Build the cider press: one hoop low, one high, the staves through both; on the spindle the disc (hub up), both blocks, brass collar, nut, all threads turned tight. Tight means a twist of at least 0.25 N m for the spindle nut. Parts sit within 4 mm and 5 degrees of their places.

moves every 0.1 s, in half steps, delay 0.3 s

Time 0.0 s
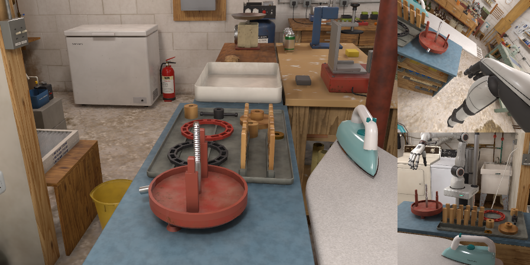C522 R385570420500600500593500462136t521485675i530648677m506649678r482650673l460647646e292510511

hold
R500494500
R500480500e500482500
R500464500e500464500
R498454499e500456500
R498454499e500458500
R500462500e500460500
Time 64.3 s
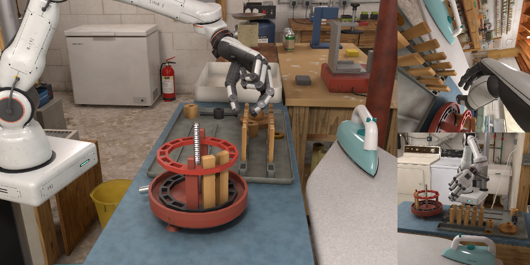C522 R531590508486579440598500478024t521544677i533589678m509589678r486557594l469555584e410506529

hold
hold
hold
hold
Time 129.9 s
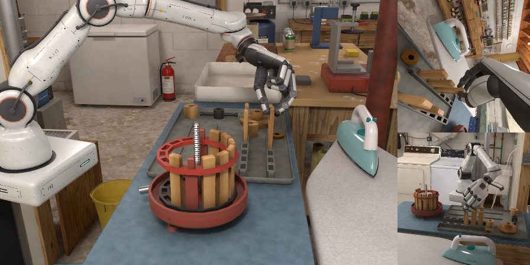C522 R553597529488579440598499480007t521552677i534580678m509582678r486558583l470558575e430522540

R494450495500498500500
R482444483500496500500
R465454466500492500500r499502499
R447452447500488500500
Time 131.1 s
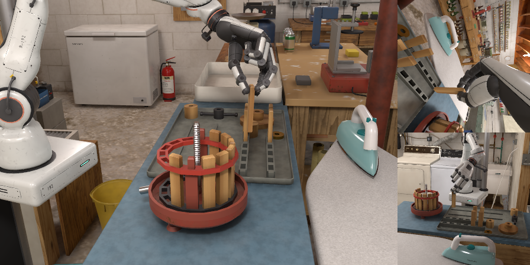C522 R533573506501579439600498499007t521552677i534580678m509582678r485561579l469559572e398501525

R429444426502486501500
R430444426500484500500
R430444426500484500500
R430444428502484501500
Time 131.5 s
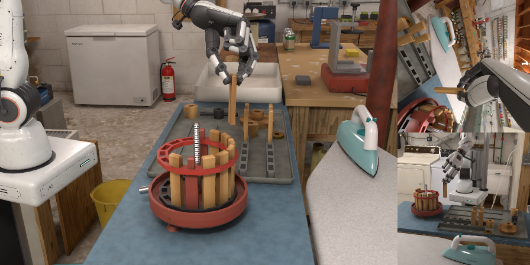C522 R517560488510580440599498513007t521552677i534580678m509582678r485561579l469559572e373496521

R431444429502484501500
R432448427501486503500
R432452427499486502500
R435466431500484500500
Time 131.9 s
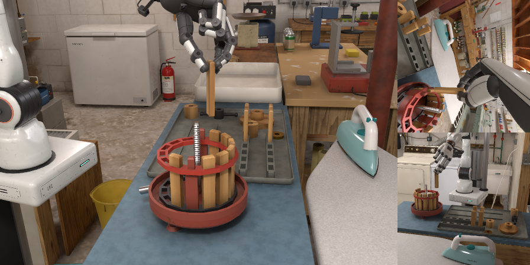C522 R503548472518580442596497526007t521552677i534580678m509582678r485561579l469559572e359497524

R438482434502486501500
R447508443501488503500
R458532452501490503500
R471552467500494504500
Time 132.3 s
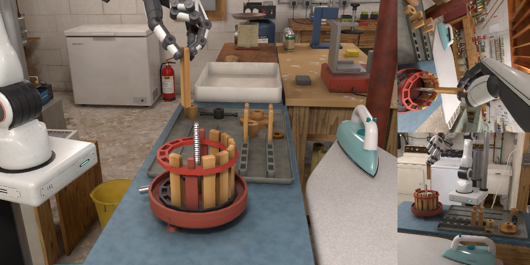C522 R491539459525579445593496537007t521552677i534580678m509582678r485561579l469559572e356497529

R481558478500496504500
R489556491
R494552495
R496550498
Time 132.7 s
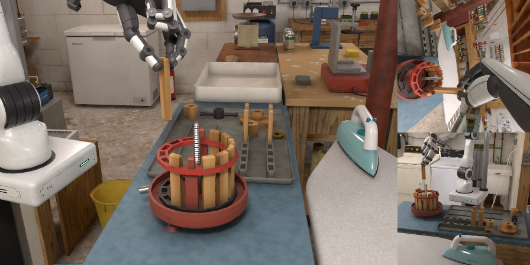C522 R481546448530580448589496545007t521552677i534580678m509582678r485561579l469559572e358498532

R498546499
R498538499
R497528501
R497514501
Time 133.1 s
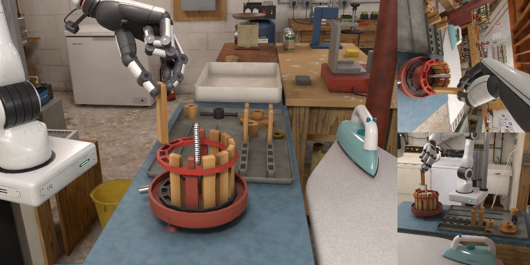C522 R480558447529580448589497545007t521552677i534580678m509582678r485561579l469559572e358497531

hold
R500498500
hold
hold
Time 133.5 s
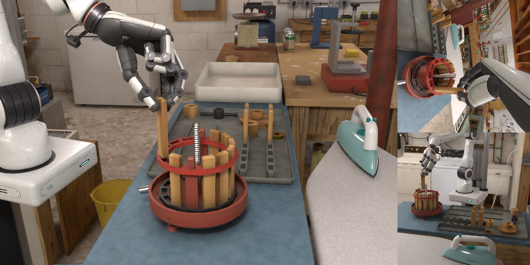C522 R480563447529580448589497545007t521552677i534580678m509582678r485561579l469559572e358497531

hold
hold
hold
R500500500
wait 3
R501506498500498496500
R504512495
R502518495
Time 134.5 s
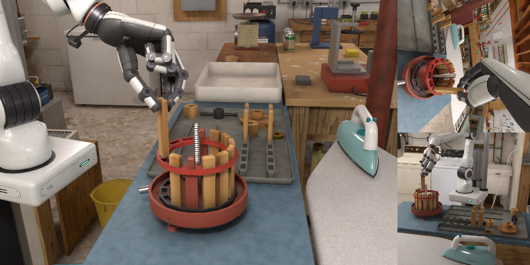C522 R480563447529580448589497545007t521552677i534580678m509582678r485561579l469559572e359497531

R501518498
R499512502
hold
hold
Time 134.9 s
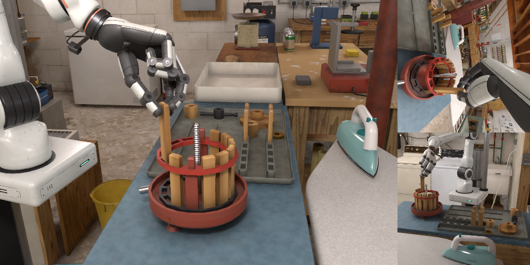C522 R481566446531580448589496546007t521552677i534580678m509582678r485561579l469559572e359497531

R498498499
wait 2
Ri498493498
hold
R500504500
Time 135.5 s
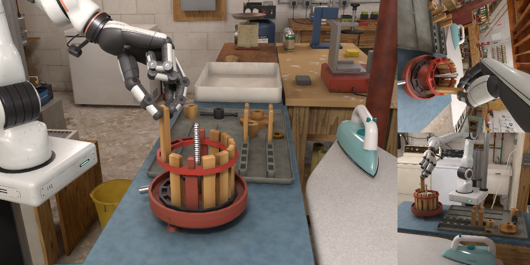C522 R481567446531580448589496546007t521552677i534580678m509582678r485561579l469559572e359497531

R498526499501500498500
R498550499
R498570499
R498578499500500500500
R498568499
R498554499
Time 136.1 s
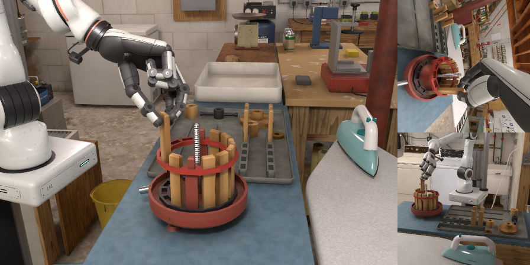C522 R481573446531580448589495546007t521552677i534579678m509582678r485561579l469559572e360497530

R498532499
R498520499t501508497i499495498m500496498
Rt500503499i500498499m500499499
R500502500t500499500i500501500m500501500
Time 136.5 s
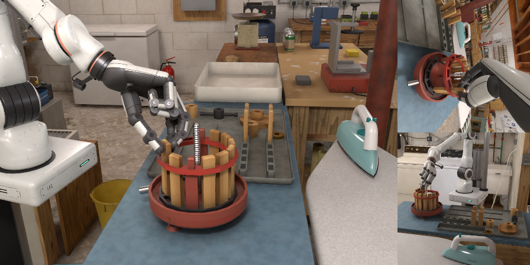C522 R481587446531580448589495545007t521552677i533579678m509582678r485561579l469559572e364496527

Rt500499500i500502500m500502500
Rt500498500i500502500m500502500
Rt500498500i500502500m500503500
Rt500495500i500507500m500505500r500499502l500499502
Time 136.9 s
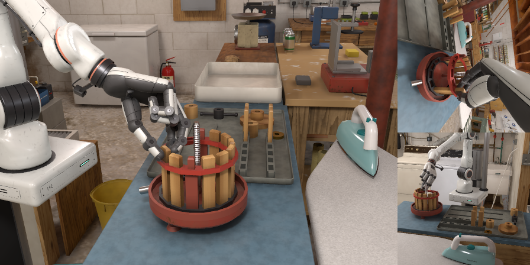C522 R481590446531580448589495546010t521550677i534581678m509583678r485561579l469559572e364496526

hold
Rm500502500r500497508l501497507
Rr500498505l501499504
Rr501496506l501498507
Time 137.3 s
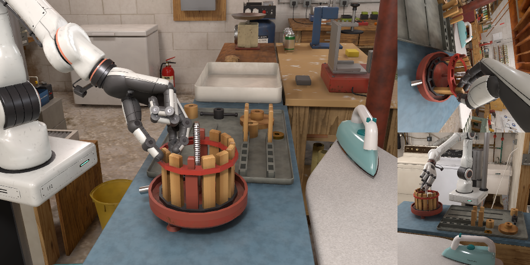C522 R481590446531580448589495546019t521546677i534586678m509587678r485561581l468559573e365496526

R498498499r501497505l501499506
hold
Rr500500503
Rr499501502
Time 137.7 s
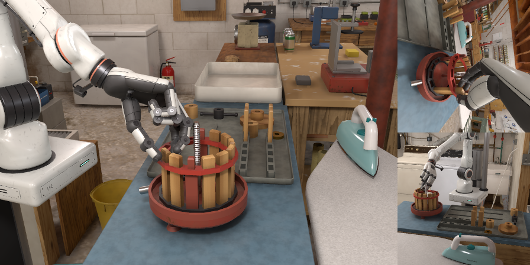C522 R481590446531580448589495546022t521545677i534588678m509588678r486557587l469556579e365496526

hold
Rr500501502
R500494500
R500472500r500501501
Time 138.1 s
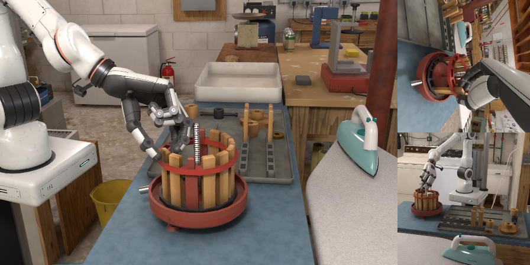C522 R481590446531580448589495546022t521545677i534588678m509588678r486556593l469556584e365496526

R499444502
R503422512502502501500
R511416525502504501500
R526436545499508502500
R537462559499512502500t501499500i500501500m500501500
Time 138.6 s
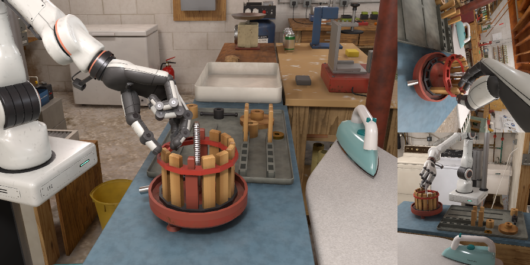C522 R481582446531580448589495545022t521545677i534588678m509588678r486557594l469556584e361497529

R540488562500512500500
R535502558500512500500
R533510557500512500500
R533510557500510500500
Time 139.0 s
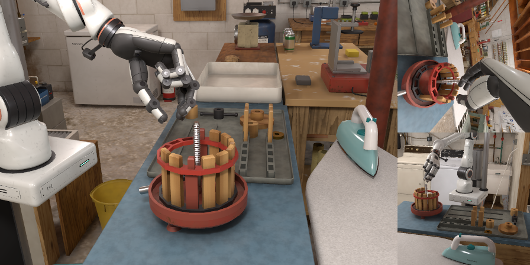C522 R487570456526580446592496539023t521544677i534589678m509589678r486557594l469556584e356498530

R530512554501510498500
R531510552501510498500
R530510554500510500500
R532510554500510500500
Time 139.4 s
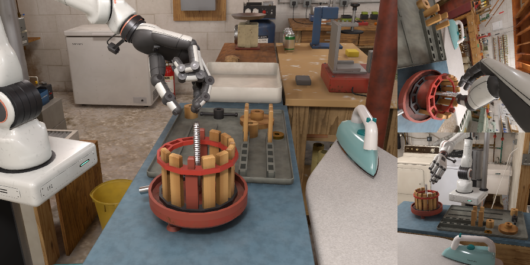C522 R494572468521580444595497531024t522544677i534589678m509589678r486557594l469556584e356497526

R537512559500510500500
R540512562500512500500
R546514574500514500500
R552518588500518500500
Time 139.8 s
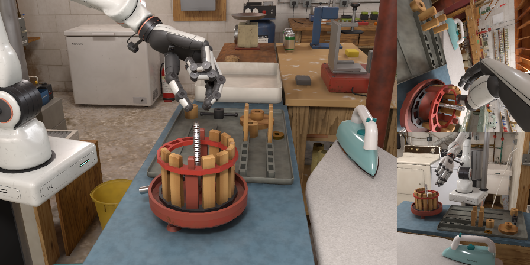C522 R500575481516580442597497523024t522544677i534589678m509589678r486557594l469556584e361496522

R557518592500518500500
R560520595500518500500
R560520595500518500500
R557520592498518499500
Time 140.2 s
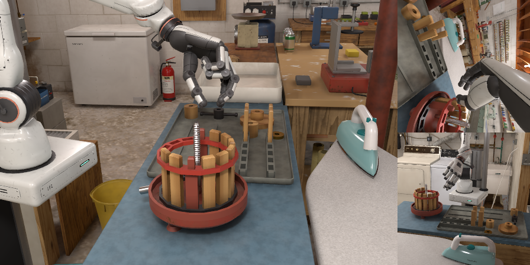C522 R509578495509580441599498513024t522544677i534589678m509589678r486557594l469556584e371496521

R558518595500518500500
R558518595500516500500
R556518589499516502500
R553520586499516502500
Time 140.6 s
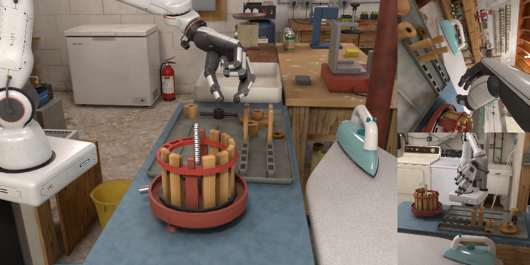C522 R521582516500579439600499498024t522544677i534589678m509589678r486557594l469556584e392499526

R540526567500512500500
R525532542500508500500
R511530518
R502524505
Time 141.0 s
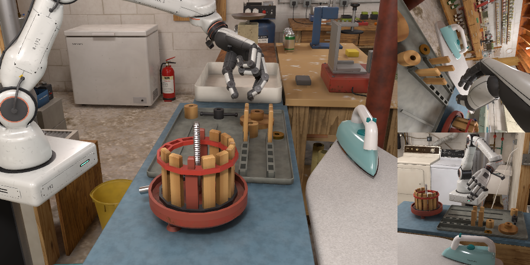C522 R533586537490579440599500484024t522544677i534589678m509589678r486557594l469556584e412509538

R496512498
R497504497501500498500
hold
hold
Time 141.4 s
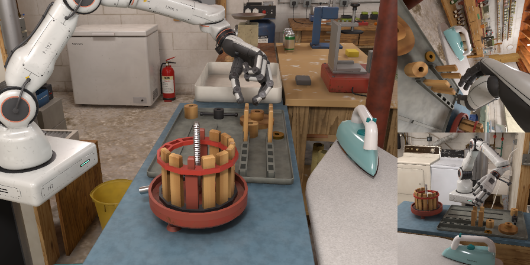C522 R537593543487579440598501480024t522544677i534589678m509589678r486557594l469556584e419515543

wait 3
R495498498
R495496498
hold
hold
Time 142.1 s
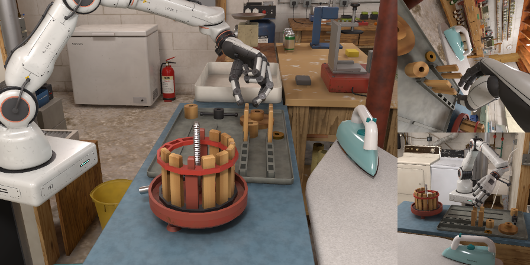C522 R537594543488579440598500480024t522544677i534589678m509589678r486557594l469556584e419514543

hold
R497518501
R497538501500502500500
R497542501
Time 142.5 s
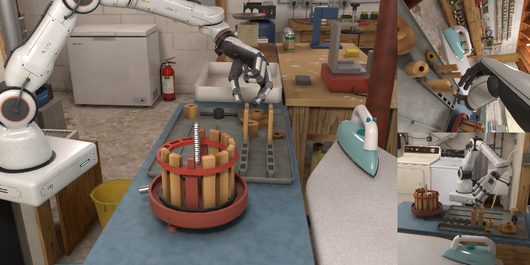C522 R537594543488579440598500480024t522544677i534589678m509589678r486557594l469556584e419514543

R498532499
R496514498
hold
hold
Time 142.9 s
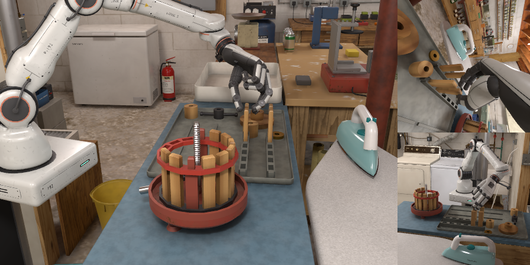C522 R537600543487579440598500479024t522544677i534589678m509589678r486557594l469556584e421516544

Rt500503500i500496500m500497500
Rt500505500i500494500m500495500
Ri500494500m500495500
Rt500504500i500494500m500495500
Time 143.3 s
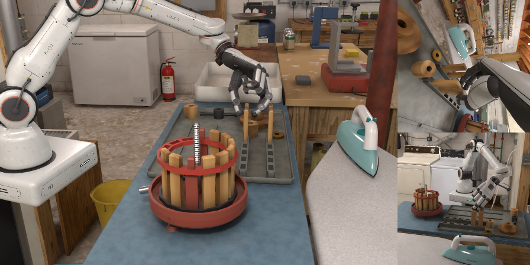C522 R537603543487579440598500480023t522544677i534588678m509589678r486557594l469556584e421516544

Rt500504500i500494500m500495500
Rt500504500i500494500m500495500
Rt499500500i500498499m500498500
Rt500505499i499497499m500499499r500500499
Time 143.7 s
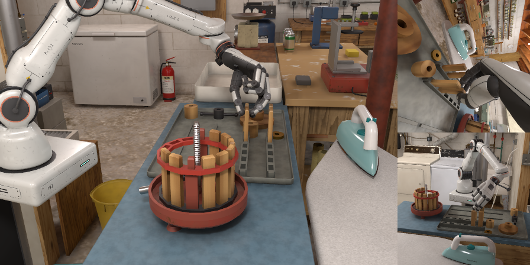C522 R537603543487579440598500480011t522549677i534581679m509583678r486557594l469556584e421516544

Rt501510497i499496498m499497498r500500496l501501497
Rt501513496i499495498m499495498l501501496
R498496499i499494498m499495498r500500496
R498486499i498493498m500494498r500500496l501501497
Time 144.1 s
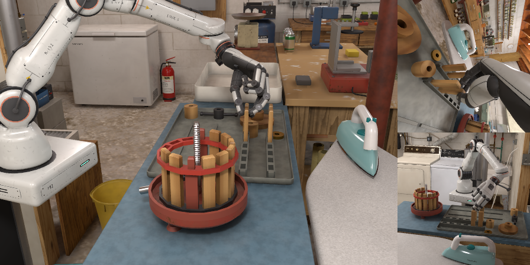C522 R537602543487579440598500480009t521550677i534579678m509581678r486557593l470556584e421516544

R496474500r500500496l501501497
R496470500r500501496l500501497
R496474498t501512497r500501496l500501497
R496484498
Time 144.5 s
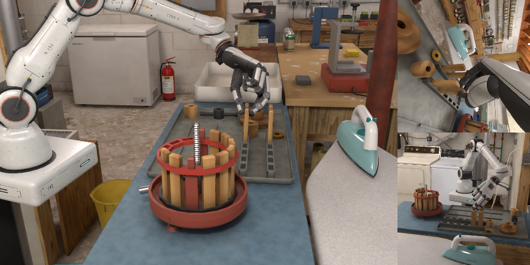C522 R537600543487579440598500480007t522551677i534579678m509580678r486557587l470557578e421516544

Rr499501496l500501497
hold
Rt501512496r500501497l500501497
R498494499r500502498
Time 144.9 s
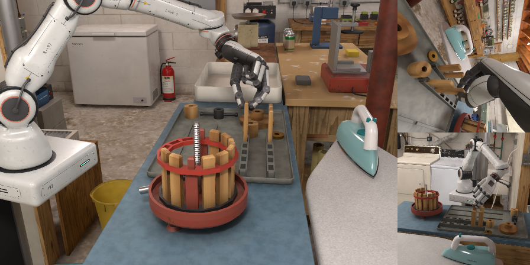C522 R536597543487579440598500480007t522551677i533579679m509580678r486558583l470559575e420515543

R498472499
R495448496
R487432485501498498500
R477430469
